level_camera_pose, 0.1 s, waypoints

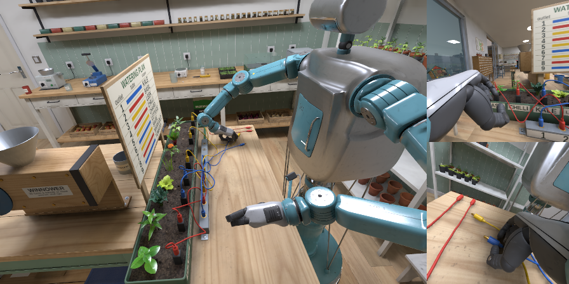R 53 650 1017, 17 94 29, 95 -8 -29, 11, tips 17 29 107, 18 65 108, 6 44 74. L 26 481 364, -64 65 41, 74 41 53, 12, tips 17 -28 106, 17 -66 108, 6 -44 74. Base. Camera 652, -4 54 84, 100 7 0
R513663504517594529595492471011t500500500i500500500m500500500 L507620341436565541574541553012t500500500i500500500m500500500 B500500500

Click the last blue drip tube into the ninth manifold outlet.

R513664504517594529595492470004t501505500i501495500 Lt500501500m500500499
